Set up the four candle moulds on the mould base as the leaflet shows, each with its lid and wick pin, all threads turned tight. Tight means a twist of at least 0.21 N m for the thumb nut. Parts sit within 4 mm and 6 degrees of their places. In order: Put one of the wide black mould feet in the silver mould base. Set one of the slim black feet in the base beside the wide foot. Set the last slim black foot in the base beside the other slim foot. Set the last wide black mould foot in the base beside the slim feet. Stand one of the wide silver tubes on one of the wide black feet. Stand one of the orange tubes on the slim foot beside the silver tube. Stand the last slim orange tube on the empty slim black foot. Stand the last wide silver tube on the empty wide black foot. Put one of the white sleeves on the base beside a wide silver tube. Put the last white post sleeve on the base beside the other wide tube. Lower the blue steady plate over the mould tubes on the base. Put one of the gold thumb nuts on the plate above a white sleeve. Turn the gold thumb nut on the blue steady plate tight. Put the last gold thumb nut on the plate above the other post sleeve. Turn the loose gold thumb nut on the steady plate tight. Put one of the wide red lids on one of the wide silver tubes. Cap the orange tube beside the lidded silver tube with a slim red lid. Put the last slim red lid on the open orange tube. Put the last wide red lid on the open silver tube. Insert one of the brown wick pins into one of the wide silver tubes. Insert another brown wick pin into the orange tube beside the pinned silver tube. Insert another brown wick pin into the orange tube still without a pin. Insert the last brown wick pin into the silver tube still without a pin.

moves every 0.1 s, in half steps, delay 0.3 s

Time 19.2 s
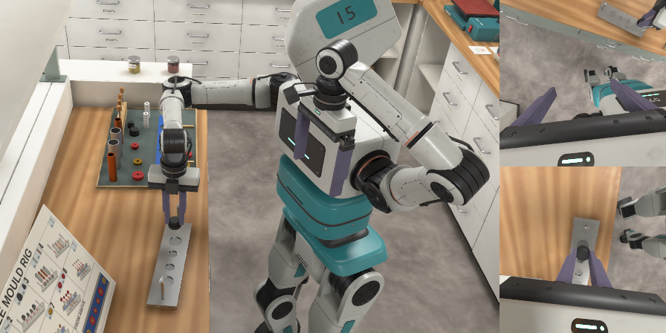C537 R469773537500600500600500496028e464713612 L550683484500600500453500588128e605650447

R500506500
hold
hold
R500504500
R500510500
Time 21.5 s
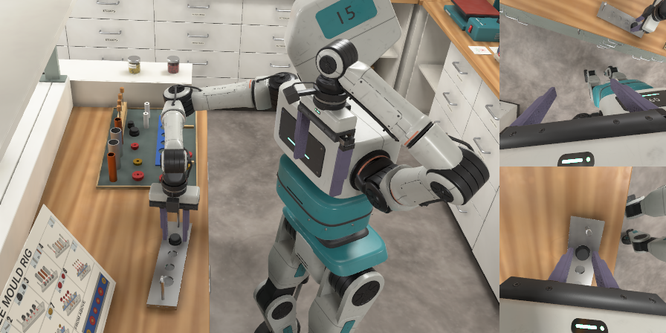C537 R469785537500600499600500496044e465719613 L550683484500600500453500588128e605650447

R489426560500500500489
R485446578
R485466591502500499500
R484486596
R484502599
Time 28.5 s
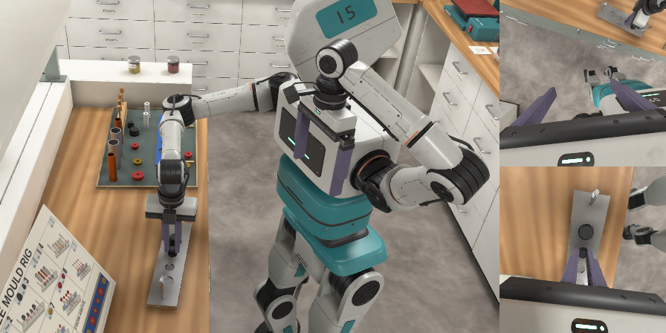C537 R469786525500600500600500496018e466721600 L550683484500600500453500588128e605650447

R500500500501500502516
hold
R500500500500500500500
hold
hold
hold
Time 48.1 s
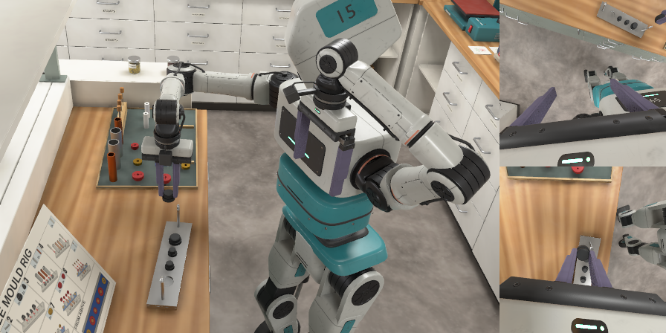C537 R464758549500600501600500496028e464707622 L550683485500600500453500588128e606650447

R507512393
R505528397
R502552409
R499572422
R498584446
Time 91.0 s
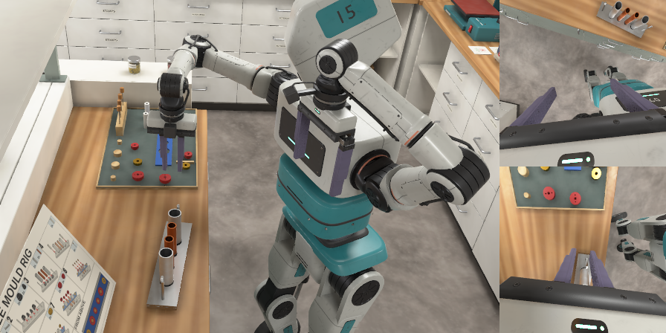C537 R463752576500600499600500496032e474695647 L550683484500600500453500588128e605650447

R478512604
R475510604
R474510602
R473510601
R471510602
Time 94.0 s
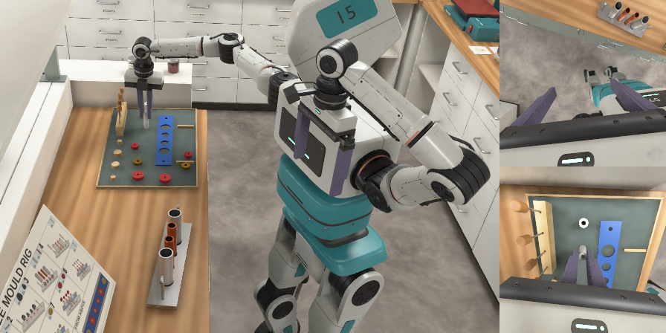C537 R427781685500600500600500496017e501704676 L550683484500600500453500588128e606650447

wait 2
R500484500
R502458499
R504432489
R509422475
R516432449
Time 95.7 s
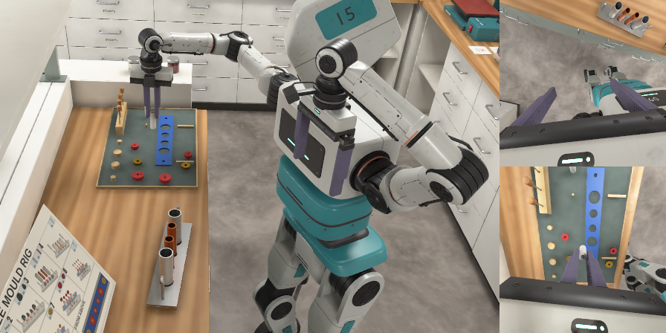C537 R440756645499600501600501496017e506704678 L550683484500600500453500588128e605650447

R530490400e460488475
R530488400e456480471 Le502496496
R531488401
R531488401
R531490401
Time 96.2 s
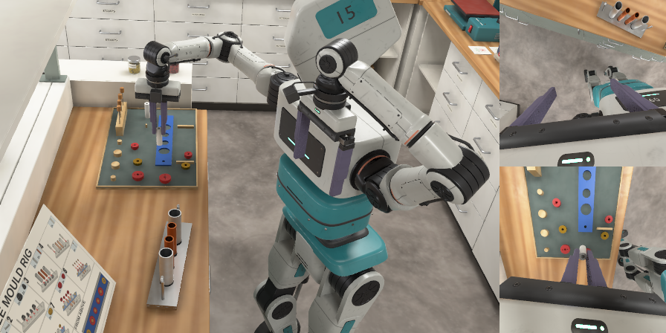C537 R449753617500600501600500496017e498702673 L550683485500600500453500588128e606650447

R530490400
R530490400e447480440
R530490400e449474433
R530492400
R531498401
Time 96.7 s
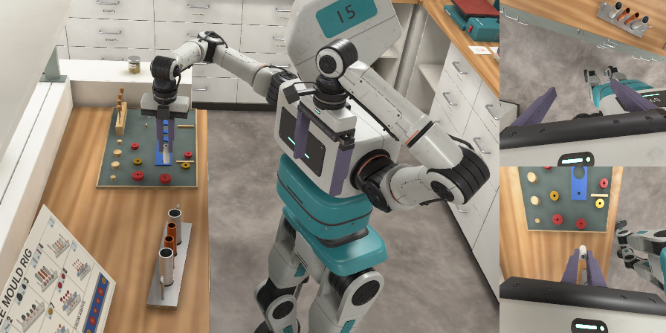C537 R459749586500600501600500496017e480696657 L550683484500600500453500588128e605650447

R530504402
R528512409
R523522423
R514528450
R507530474
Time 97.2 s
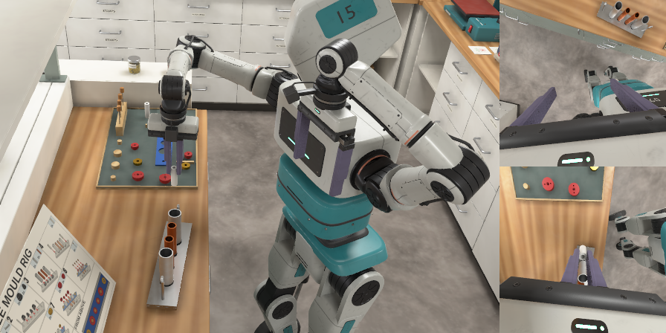C537 R467750560500600501600500496017e468692634 L550683484500600500453500588128e605650447

R504520489
hold
hold
hold
R500504503
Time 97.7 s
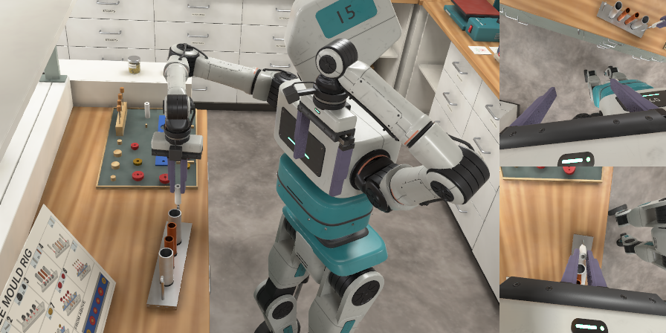C537 R470755552500600500600500496017e466694627 L550683485500600500453500588128e605650447

R500510503
R500512500
R500512500
R500512500e500498497
R500510500
R500506500
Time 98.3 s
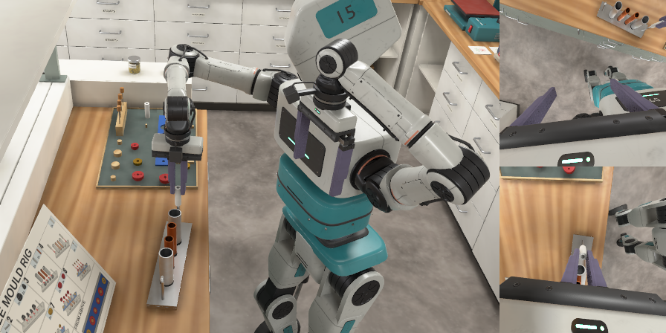C537 R470757552500600500600500496017e466695627 L550683484500600500453500588128e606650447

hold
R500500500
hold
R500500500
R500508500
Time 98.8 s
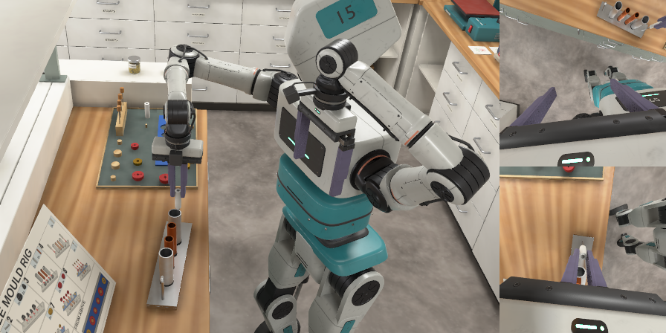C537 R470759552500600500600500496017e466694627 L550683484500600500453500588128e605650447

R500516500
R500520500
R500520500
R500512500
R500504500
hold
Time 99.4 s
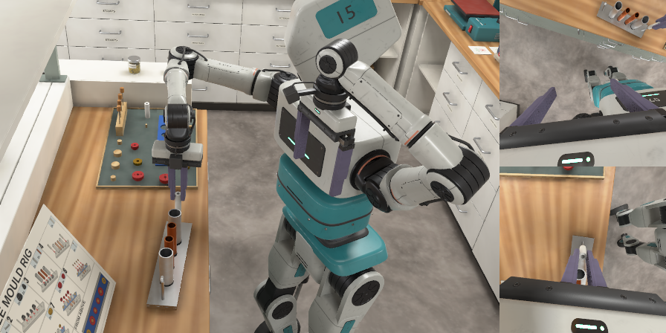C537 R470762552500600500600500496017e466696627 L550683484500600500453500588128e605650447

hold
R500524500
R500550500
R500562500
R500558500
R500540500
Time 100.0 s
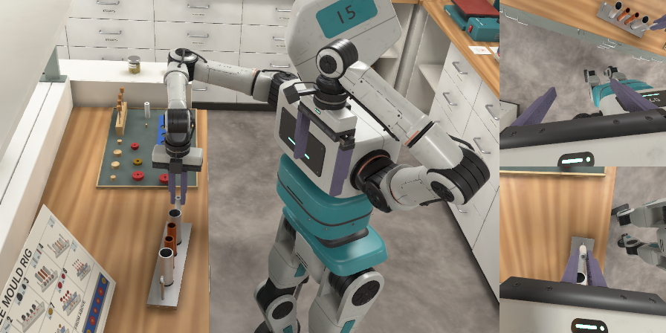C537 R470767552500600500600500496017e466697627 L550683484500600500453500588128e605650447

R500522500
hold
R500502500
hold
hold
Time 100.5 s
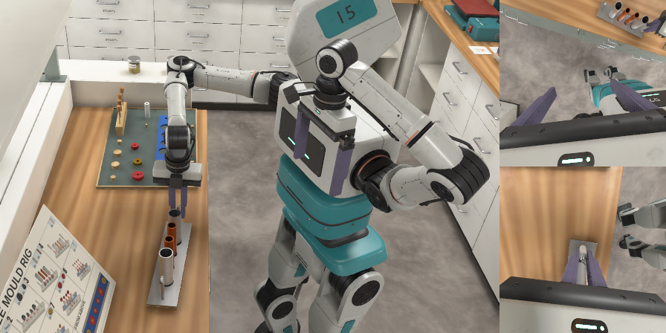C537 R470778552500600500600500496017e465703627 L550683484500600500453500588128e605650447

R500502500500500500515
hold
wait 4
R500474500
R499450506
R500440528
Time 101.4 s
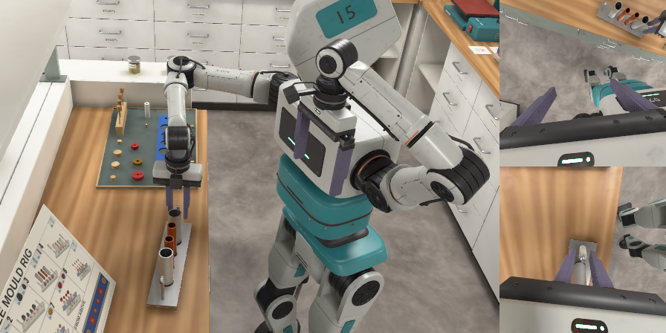C537 R470779552500600500600500496032e465703627 L550683484500600500453500588128e605650447

R502444557e519472554
R502458583e532482582
R499472598e543494593
R496484605e554500597
R495492606
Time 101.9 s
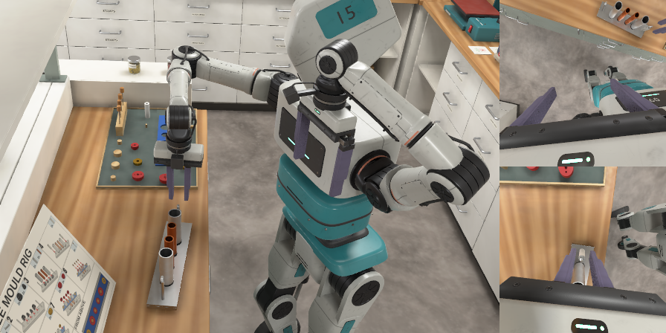C537 R470766561499600500600501496032e468698634 L550683484500600500453500588128e605650447

R492496606
R489498606
R488500604
R485502604
R481502605
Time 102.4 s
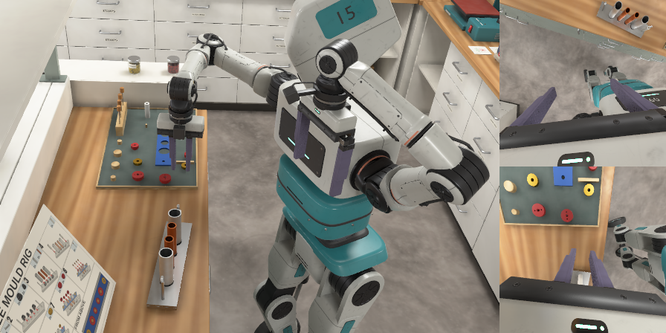C537 R468762590500600499600500496032e483699661 L550683484500600500453500588128e605650447

R479502606
R478502604
R474502602
R471502602
R468500602e540510512
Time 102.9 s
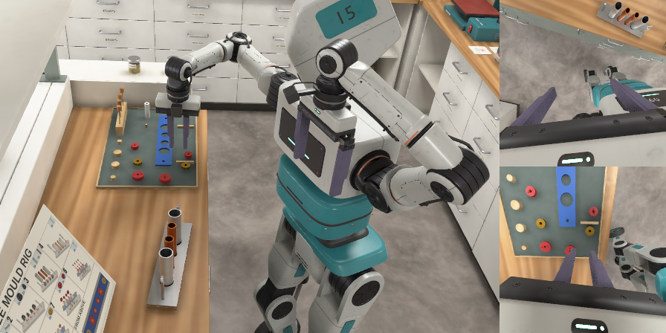C537 R463763619500600499600500496032e506704678 L550683484500600500453500588128e605650447

R467500600e530510509
R466502599e519506505
R461502599e510502503
R459502599e497498500
R457502598e488494497
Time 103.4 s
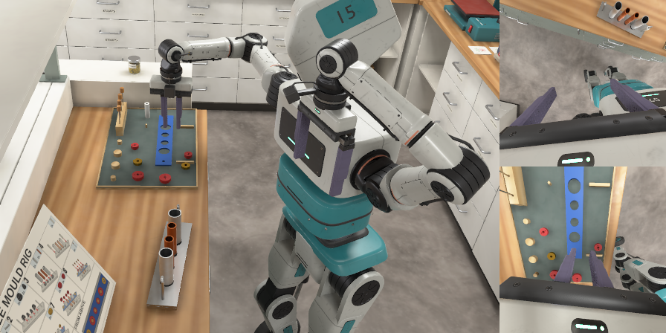C537 R455763647500600499600500496032e519706683 L550683485500600500453500588128e606650447

R453502596e477496493
R451504593e467494490
R448506592e458494485
R445510592
R445516589
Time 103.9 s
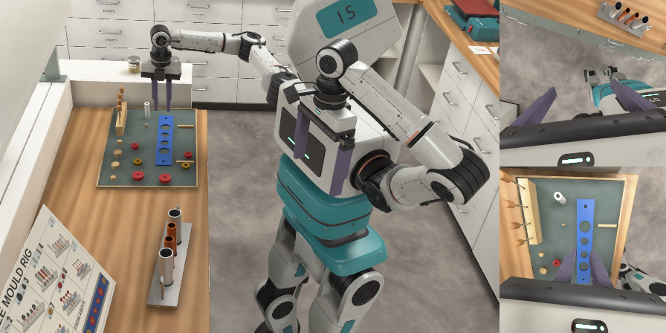C537 R443764674501600499600499496032e517706683 L550683484500600500453500588128e606650447

R450524578
R455532566
R466534544
R479532525
R487520510
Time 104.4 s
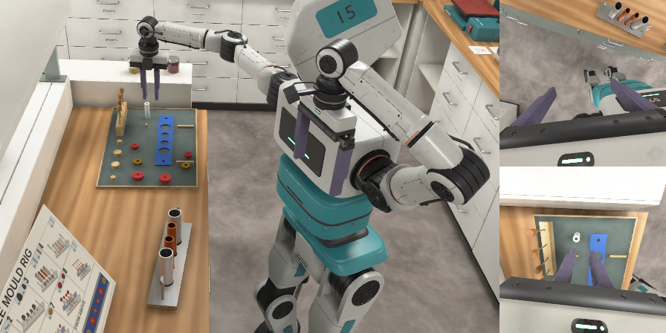C537 R430768698501600499600499496032e502703676 L550683485500600500453500588128e606650447

hold
hold
R499500498
R499504498
R499526498
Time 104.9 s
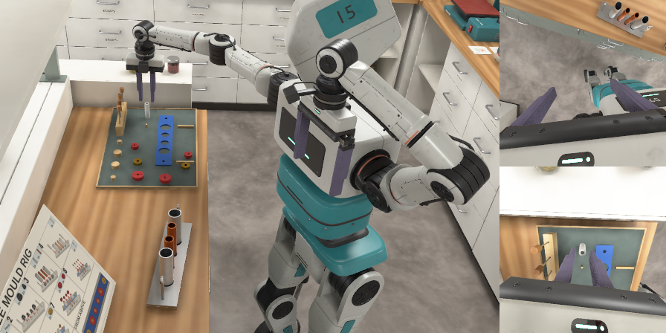C537 R426774703500600500600500496032e494703670 L550683484500600500453500588128e606650447

R500544500500500500468
R500538500
R500522500
R500510500
hold
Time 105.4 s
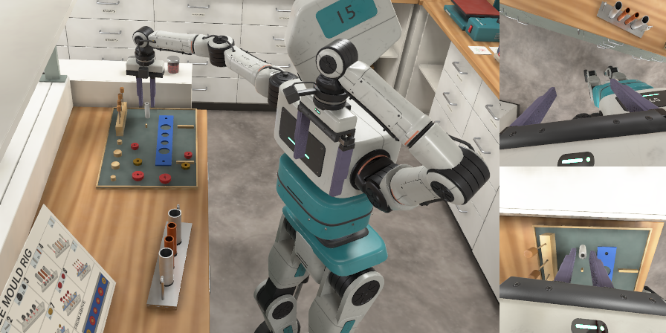C537 R426780702500600500600500496032e493704670 L550683484500600500453500588128e606650447

hold
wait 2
R500478500
R500450497
R505426481
R509418460
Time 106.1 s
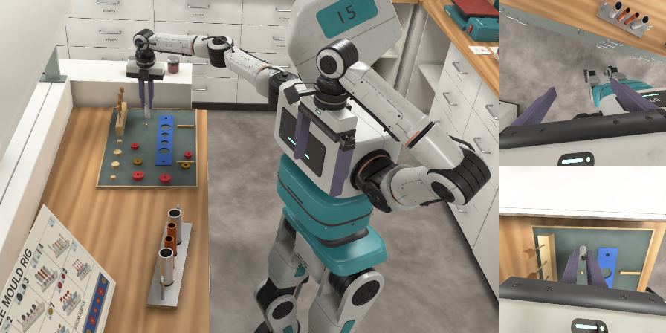C537 R426781702500600500600500496017e493705670 L550683484500600500453500588128e606650447

R513432433
R516454411
R519472398
R521480391
R522486389
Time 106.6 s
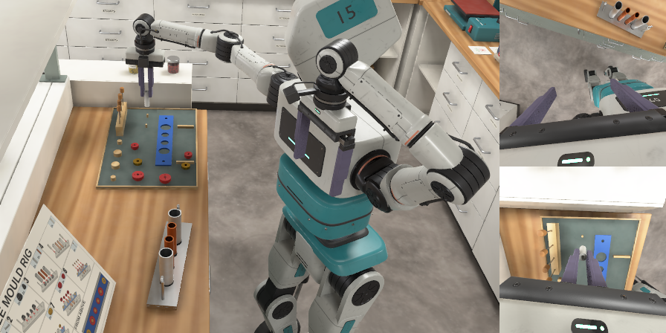C537 R427764694499600500600501496017e500703675 L550683484500600500453500588128e605650447

R520490390
R519494388
R520494387
R522494389
R520494390
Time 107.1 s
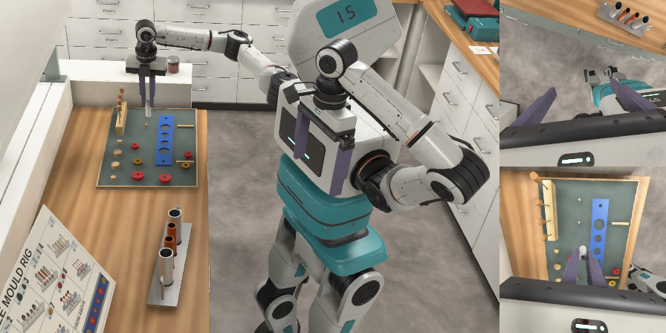C537 R433758665499600501600501496017e506703678 L550683484500600500453500588128e605650447

R520494390
R520492390
R521492391
R520494393e454486468 Le500500500
R518494391e452480462
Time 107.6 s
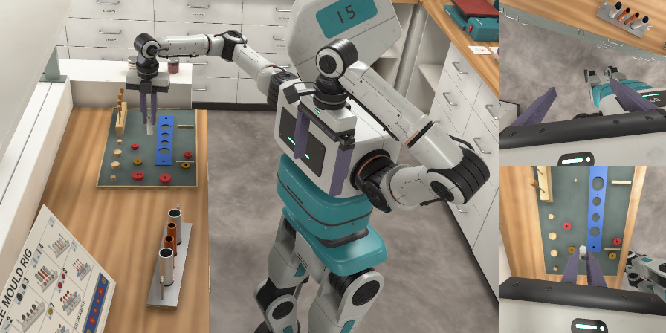C537 R439756635499600501600501496017e500702675 L550683484500600500453500588128e605650447

R518490391
R520492393
R518492391
R520494390
R520494393e450480427
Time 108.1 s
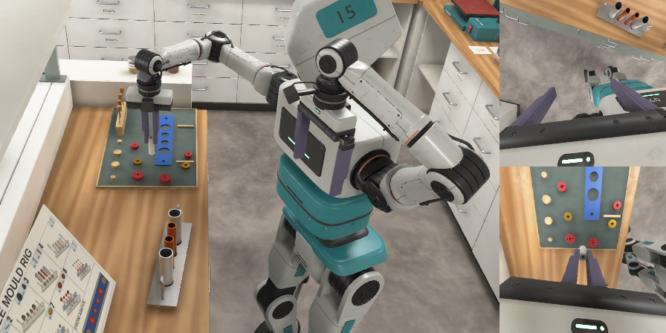C537 R444754605500600501600500496016e487699665 L550683484500600500453500588128e605650447

R520492393
R520492393
R520492393
R518492391
R518492391
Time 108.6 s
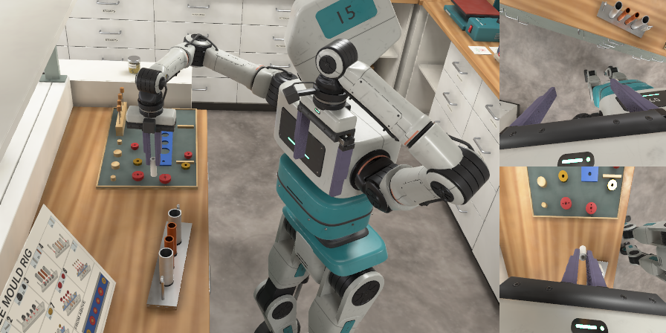C537 R450752575500600501600500496016e473694645 L550683484500600500453500588128e605650447

R520492393e483482404
R520492393
R518492391
R518494391
R520494393
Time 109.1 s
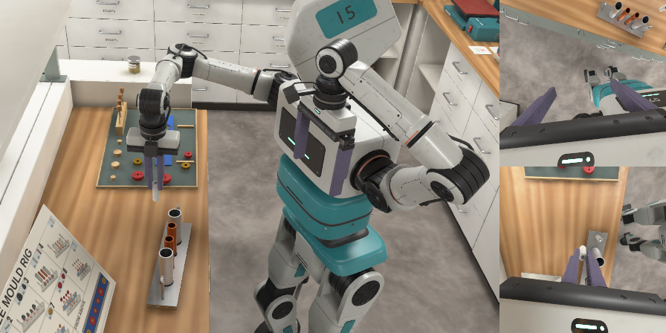C537 R456750545500600501600500496016e465690619 L550683484500600500453500588128e605650447

R520492393
R518492391
R518494391
R518498394
R516512404
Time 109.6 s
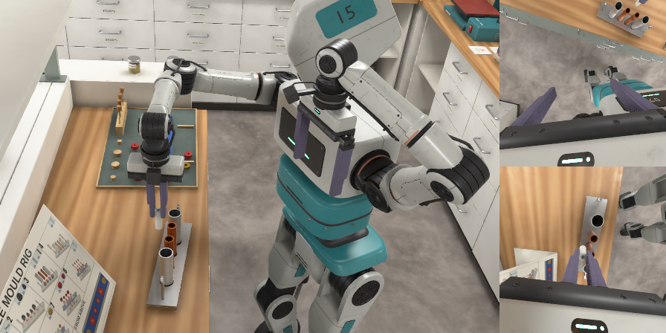C537 R461748515500600501600500496016e467688589 L550683484500600500453500588128e605650447

R511530420
R506540449
R501540476
R498526494
hold
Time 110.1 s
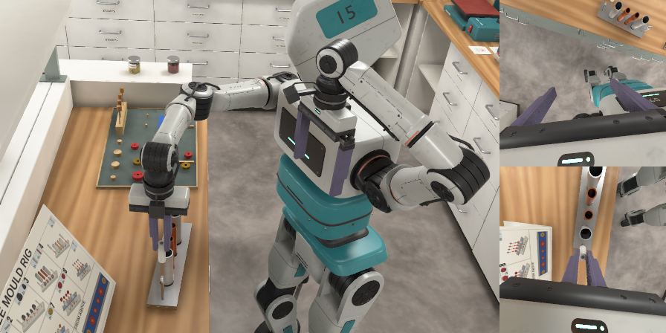C537 R467750488500600501600500496016e481690561 L550683484500600500453500588128e605650447

hold
hold
R500506500
R498510501
R498512501
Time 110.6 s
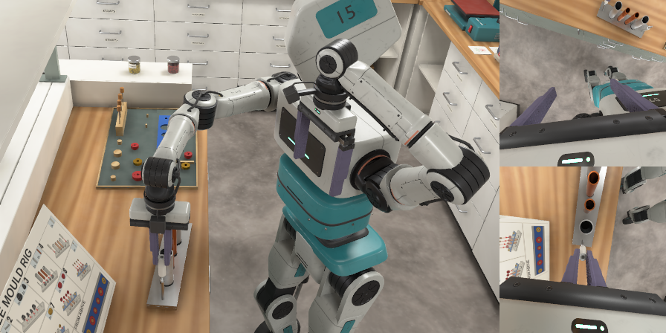C537 R467755485500600500600500496016e483693558 L550683484500600500453500588128e605650447

R500512500
R500512500
R500510500
R500506500
hold
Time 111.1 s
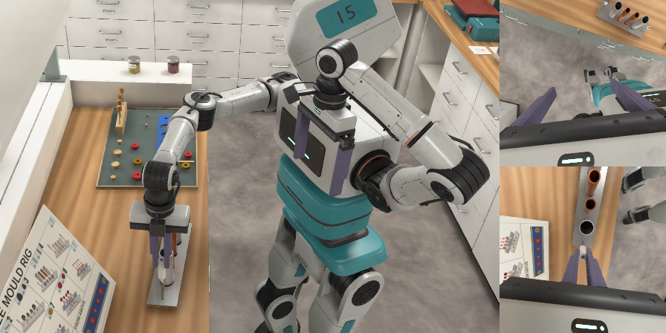C537 R467758485500600500600500496016e482694559 L550683484500600500453500588128e605650447

hold
R500506500
R500514500
R500520500
R500522500
R500514500
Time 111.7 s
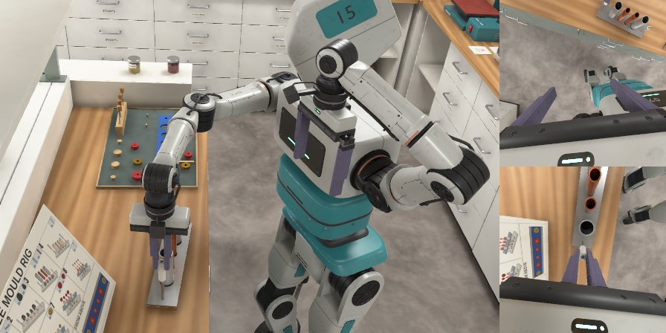C537 R467760485500600500600500496016e482695559 L550683484500600500453500588128e605650447

R500504500
hold
hold
R500524500
R500550500
R500562500
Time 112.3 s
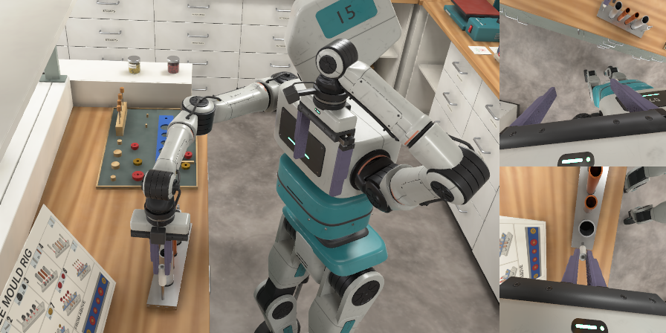C537 R467764485500600500600500496016e482697559 L550683484500600500453500588128e605650447

R500558500
R500542500
R500522500
R500508500
hold
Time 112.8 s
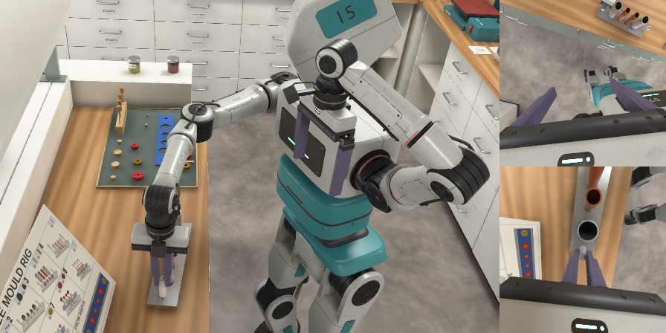C537 R467776485500600500600500496016e482703559 L550683484500600500453500588128e605650447

hold
R500502500500500500516
hold
hold
hold
hold
